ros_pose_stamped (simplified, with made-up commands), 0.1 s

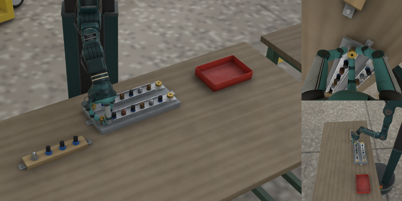R 410 46 46, 0 0 -100, -93 -37 0, 25, tips 0 -21 152, 17 10 152, -19 11 152. Base. Camera 1784 60 1229, -77 9 -63, 8 100 4
pose: {position: {x: 0.4104, y: 0.0459, z: 0.0457}, orientation: {x: -0.828, y: 0.561, z: 0.000, w: 0.001}}
gripper: {position: 0.0247}
thumb: {thumb_x: 0.0000, thumb_y: -0.0208, thumb_z: 0.1521}
index: {index_x: 0.0171, index_y: 0.0099, index_z: 0.1525}
middle: {middle_x: -0.0185, middle_y: 0.0107, middle_z: 0.1524}
base: {forward: 0.0000, left: 0.0000, turn_left: 0.000}

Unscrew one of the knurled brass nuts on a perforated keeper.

pose: {position: {x: 0.4096, y: 0.0454, z: 0.0456}, orientation: {x: -0.857, y: 0.515, z: 0.000, w: 0.001}}
gripper: {position: 0.0045}
thumb: {thumb_x: 0.0000, thumb_y: -0.0104, thumb_z: 0.1475}
index: {index_x: 0.0009, index_y: 0.0008, index_z: 0.1443}
middle: {middle_x: -0.0027, middle_y: 0.0015, middle_z: 0.1447}
